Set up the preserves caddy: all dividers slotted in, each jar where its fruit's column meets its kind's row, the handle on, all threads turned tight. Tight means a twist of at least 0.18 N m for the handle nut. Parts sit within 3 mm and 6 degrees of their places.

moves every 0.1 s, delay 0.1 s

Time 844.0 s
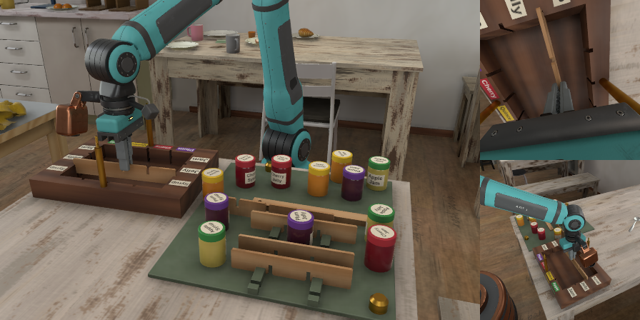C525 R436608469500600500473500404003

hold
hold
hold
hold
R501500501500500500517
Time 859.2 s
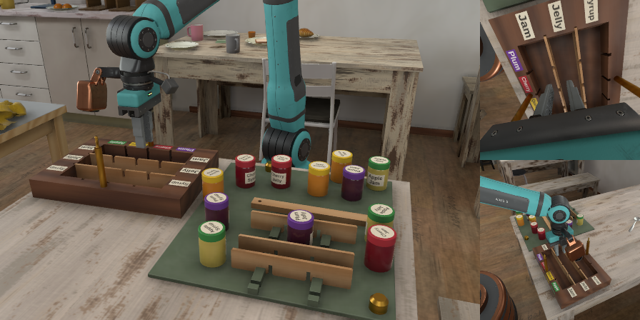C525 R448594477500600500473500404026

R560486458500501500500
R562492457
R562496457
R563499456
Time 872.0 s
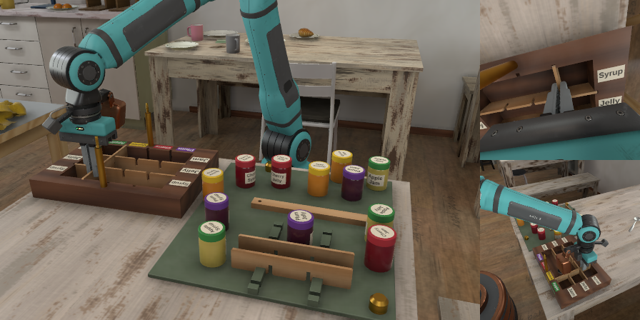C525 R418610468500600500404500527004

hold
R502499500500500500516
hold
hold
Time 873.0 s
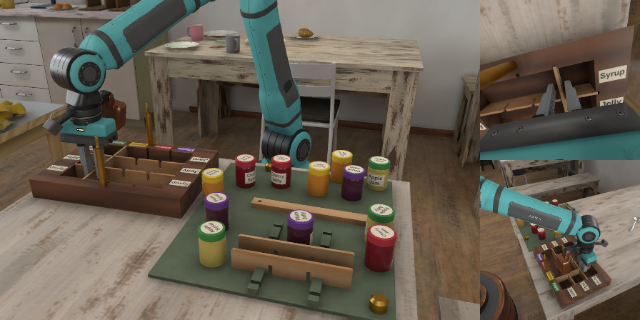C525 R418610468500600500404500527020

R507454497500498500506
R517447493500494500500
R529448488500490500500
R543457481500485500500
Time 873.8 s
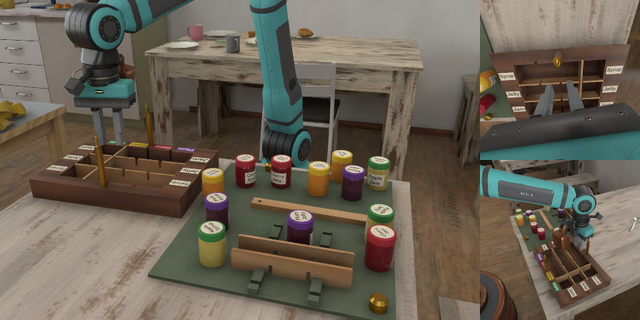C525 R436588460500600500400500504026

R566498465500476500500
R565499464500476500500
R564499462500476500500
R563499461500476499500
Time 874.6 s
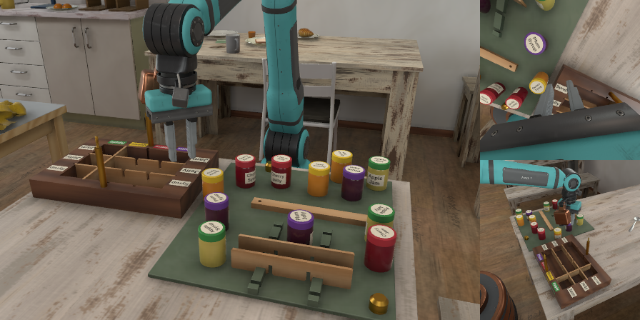C525 R476587436499600501411500454026

R560499456499476500500
R560499456500476500500
R560499456500476499500
R559499457500476499500
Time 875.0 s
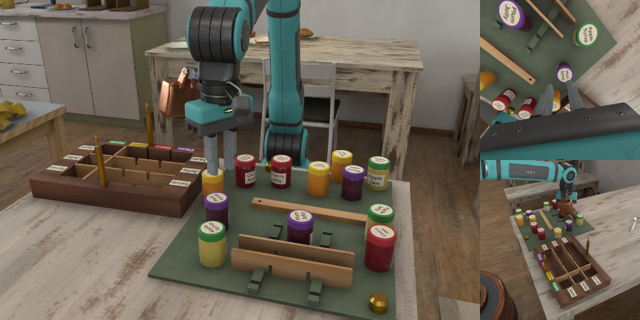C525 R494587423499600500426500433026

R559499457499476499500
R559500457499476499500
R559502457499476499500
R558505457500476499500
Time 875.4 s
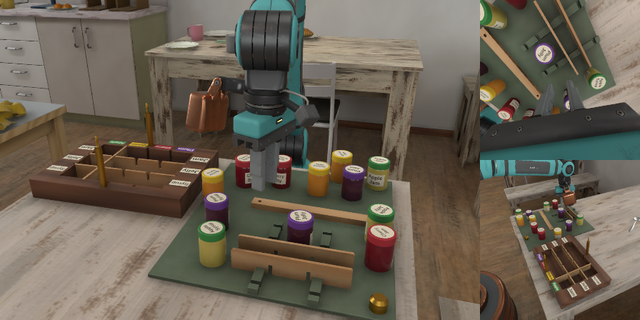C525 R513587409499600500446500416026

R554508459500478500500
R544513467500482500500
R533517477499487500500
R519520488499492499500
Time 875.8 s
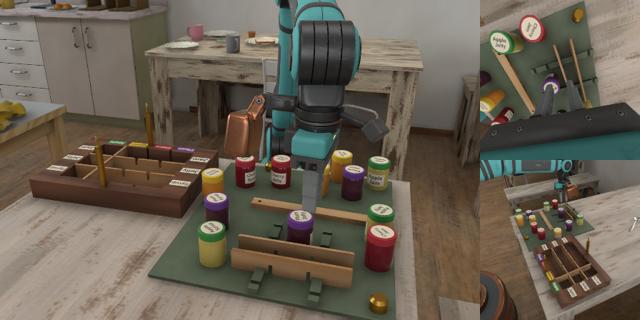C525 R529591397499600501466500406026

R509519495
R503514499
hold
hold
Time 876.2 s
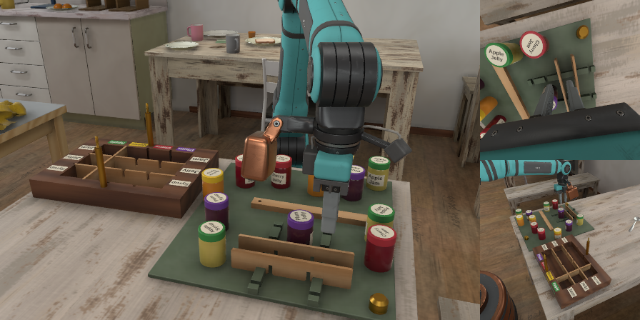C525 R533597394500600500471500404026

hold
R499498501
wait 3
R499498501
R498498502
hold
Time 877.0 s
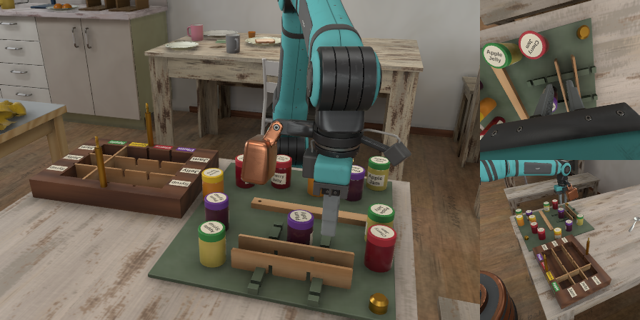C525 R533597394500600500471500404026

hold
hold
hold
R500504501
R499511501
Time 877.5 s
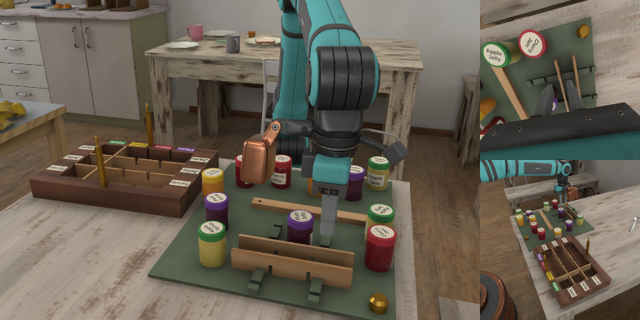C525 R532597395500600500471500404026

R499524502
R499533502
R500534502
R500527502
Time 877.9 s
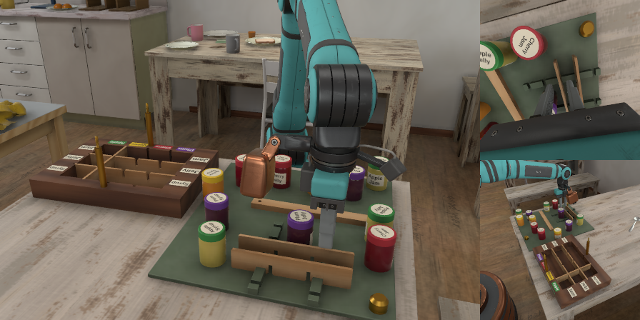C525 R532606395500600500471500404026

R500516502
hold
hold
R499500501500500500474
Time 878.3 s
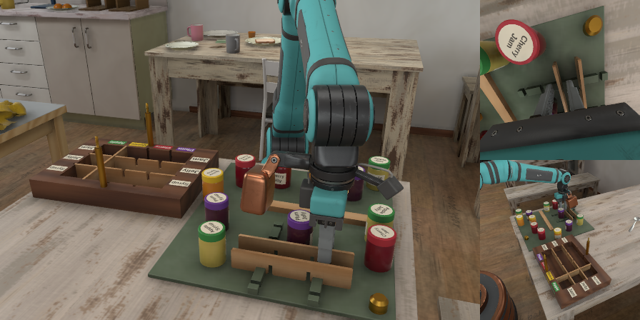C525 R532610395500600500471500404026

hold
hold
hold
hold
R500498501
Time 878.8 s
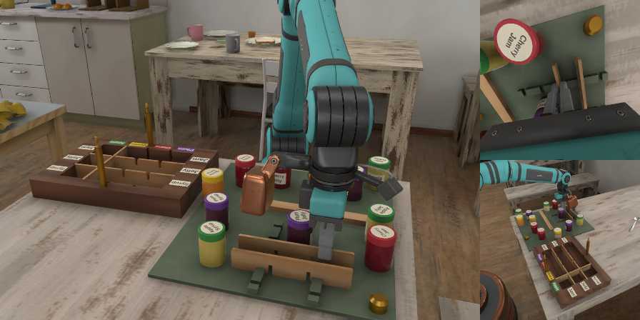C525 R532610395500600500471500404004

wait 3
R500491501
R499482501
R498465502
R496451505500498500500
R490445512499495500500
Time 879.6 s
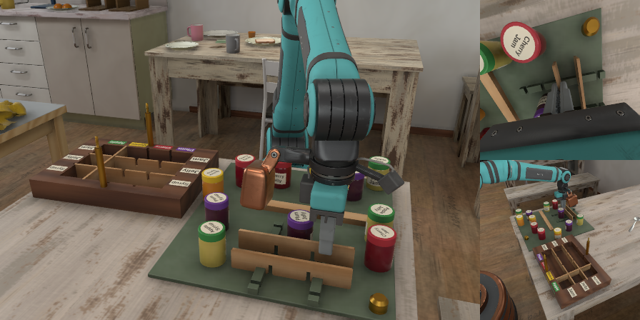C525 R532605395500600500471500404004

R483447521499490500500
R473460532499485500500
R466475540499480501500
R460487547498477501500
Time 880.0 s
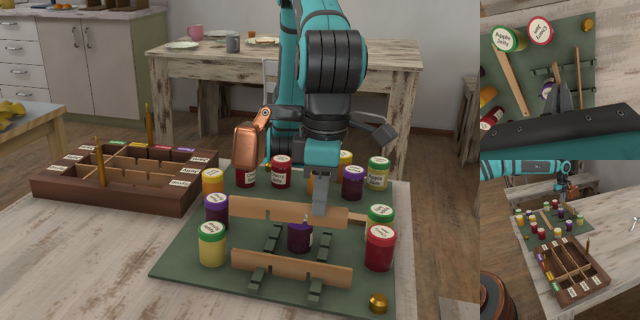C525 R527590401500600499482499402004

R457494551498475501500
R455497553498474500500
R454498553498474500500
R454498553498474500500
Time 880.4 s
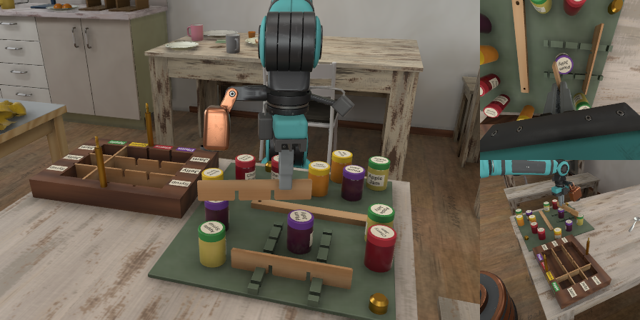C525 R513588416500600497508497400004

R455498553498474500500
R455498554498473500500
R455499554498473500500
R455499554498473500500
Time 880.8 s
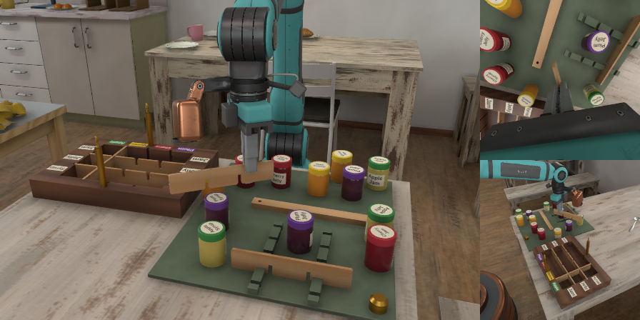C525 R499588432502600495536495407004

R455498554498474499500
R455498553499474499500
R455498553499474499500
R455499553499473499500
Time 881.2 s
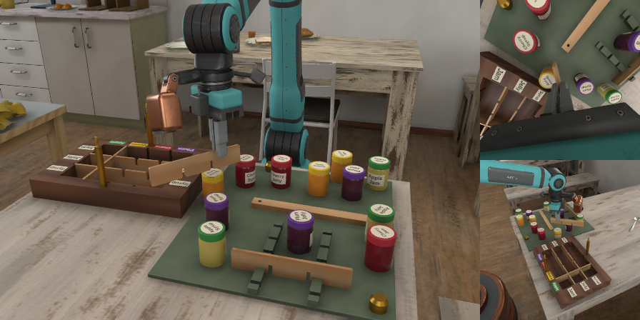C525 R485588448505600494561492421004

R455499554499473499500
R456500554499473499500
R456501554499474499500
R456505554499474499500
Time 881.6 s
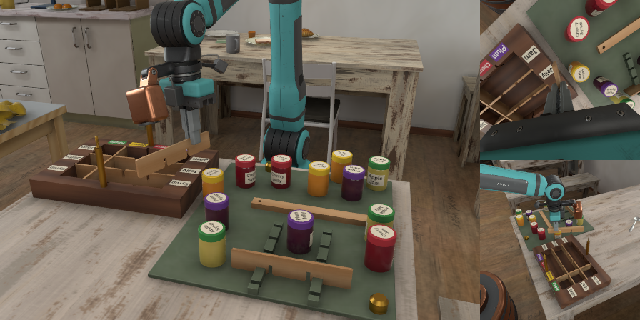C525 R471588464508600494581490442004

R456509553499474499500
R461516547499477499500
R468523539500481499500
R480525526500487499500
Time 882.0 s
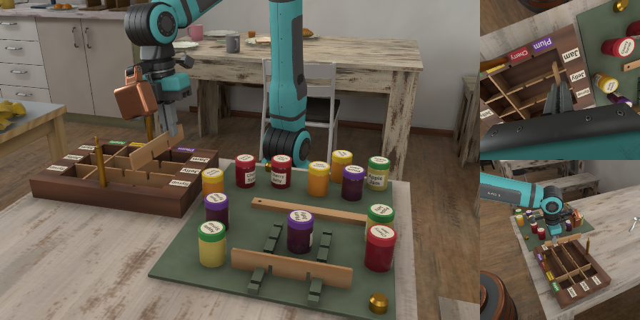C525 R457591480511599495593488465004

R489524515
R496516506
R499509502
R501504501
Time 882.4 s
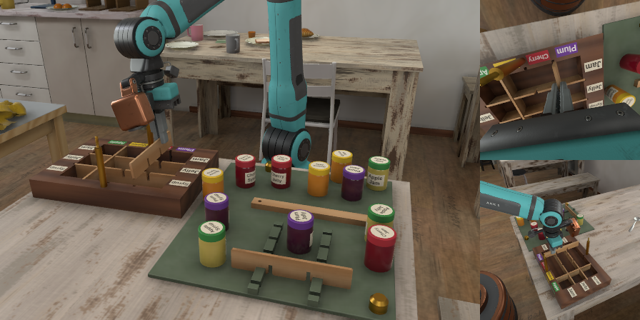C525 R453599485512599497596487473004

hold
hold
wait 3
R501499500
R502499500
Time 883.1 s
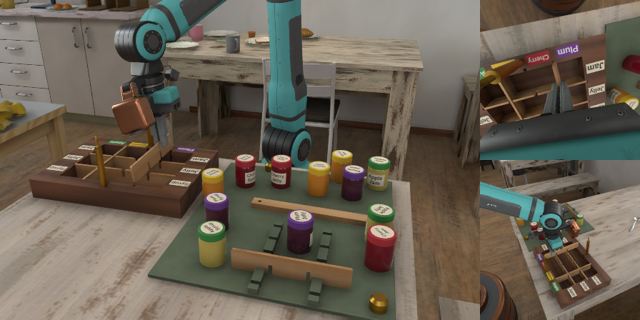C525 R453600485512599497596488473004

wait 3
R501499500
hold
hold
R500501500
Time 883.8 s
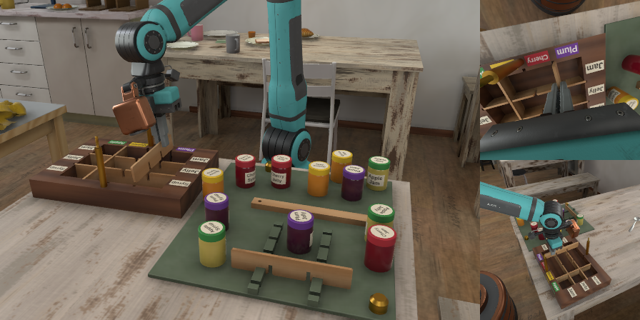C525 R454600485512599497596488473004

R499504501
R499505501
R499505501
hold
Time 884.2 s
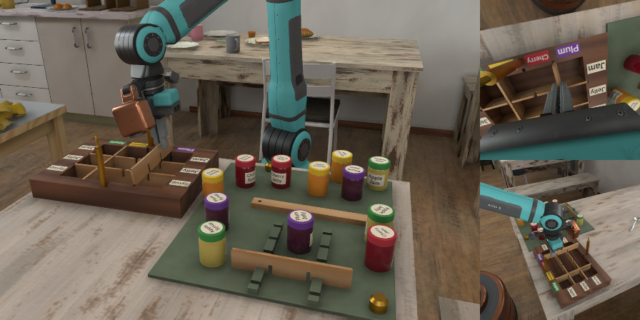C525 R453601485512599497596488473004

R499501501
R498501502
R498501502500500501500
R499502501501500505500
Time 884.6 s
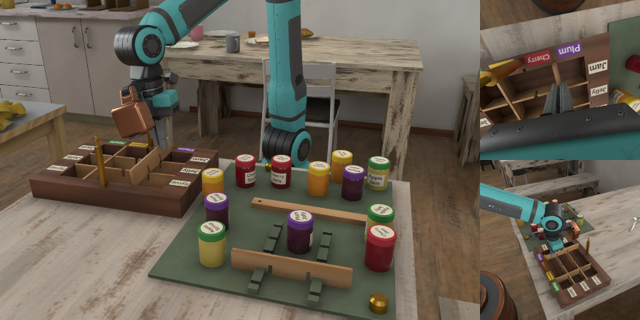C525 R453602485512599497596487474004

R501503501502500508500
R502503500503500510500
R503503500502500510500
R502502500
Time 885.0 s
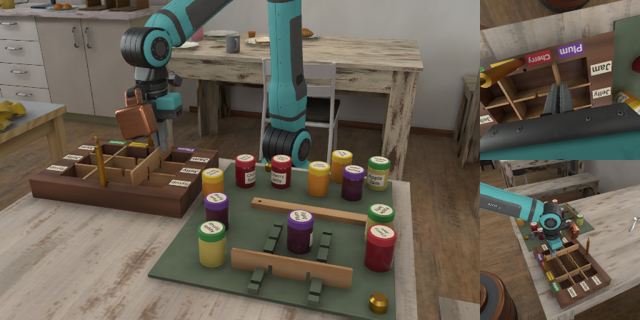C525 R453603485503600499596497473004

hold
hold
hold
R501502501
R501506501
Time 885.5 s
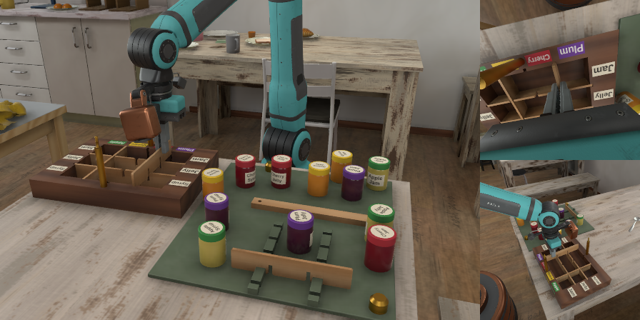C525 R453603485500600499596500474004

R501512501
R501516500501500500500
R500517500
R500514501
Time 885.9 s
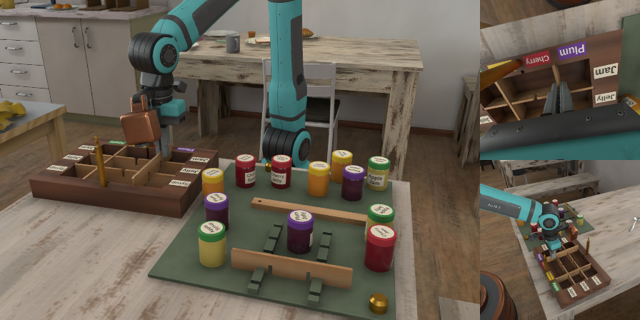C525 R453607485500600500596500473004

R500509501
hold
hold
hold
